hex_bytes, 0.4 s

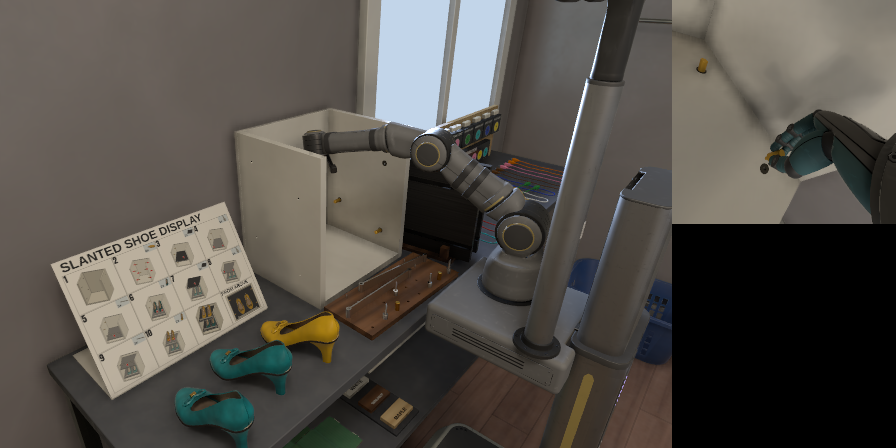R -10 434 1393, 62 9 78, -76 31 57, 4, tips 13 29 104, 20 45 105, 6 47 105. Base. Camera 773, 1 45 89, 100 -2 0

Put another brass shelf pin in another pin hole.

7A282E8D88767A8857FFF800800800800800800800800800800800800
